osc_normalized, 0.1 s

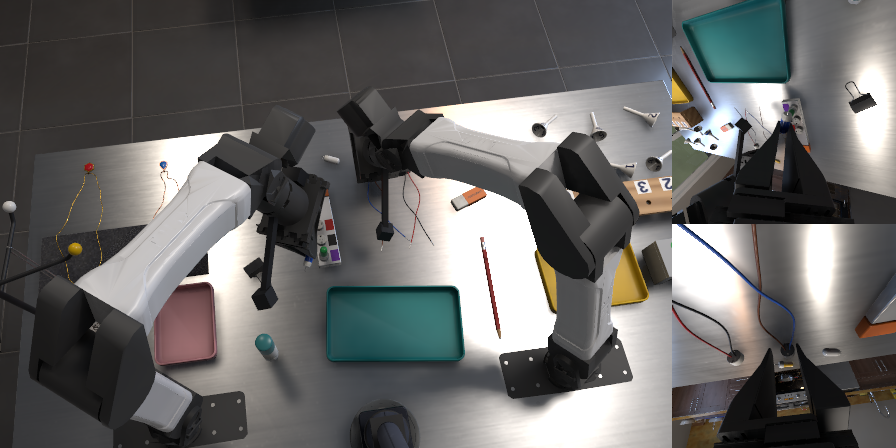R 432 -56 866, 52 5 -85, -7 100 2, 31. L 263 75 966, 3 -38 -92, 43 84 -33, 11. Camera -23 73 1751, 38 -5 -92, -14 -99 0

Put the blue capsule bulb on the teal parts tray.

[-0.002, -0.005, 0.077, 0.001, -0.007, 0.005, 0.18, -0.071, -0.048, -0.026, 0.051, -0.008, -0.057, 0.78]
